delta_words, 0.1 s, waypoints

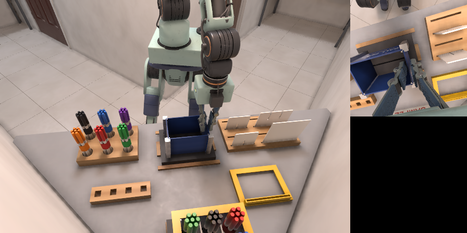R 103 508 437, 0 100 0, 99 0 12, 13. Base. Camera 625, 0 73 68, 100 0 0

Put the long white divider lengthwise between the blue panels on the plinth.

R up 30 open 1 B500500500
